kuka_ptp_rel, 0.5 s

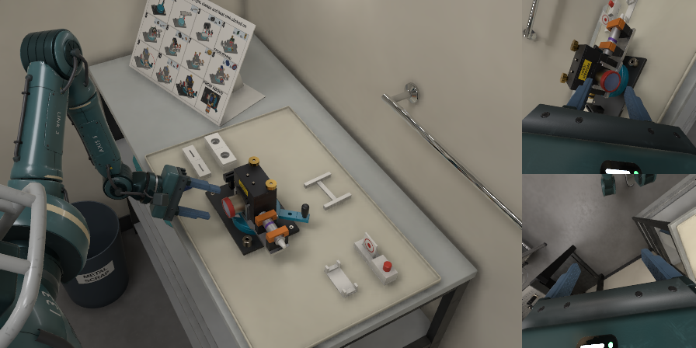R joints 131 48 -104 112 -58 96 -117, 371 -189 1167, 0 0 -100, 0 100 0, 110. L joints -6 126 -66 134 -63 -53 -83, 325 470 967, 89 6 -46, -40 -38 -83, 58. Torso joints 412. Base. Camera 386 -375 1935, 5 69 -72, 100 -6 0

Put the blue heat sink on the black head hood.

R: PTP_REL {A1 0.02, A2 -0.10, A3 0.02, A4 0.00, A5 0.03, A6 -0.01, A7 0.08}
L: PTP_REL {A1 -0.40, A2 16.11, A3 14.61, A4 -6.25, A5 4.18, A6 52.15, A7 15.82}
L: GRIP(45.9)
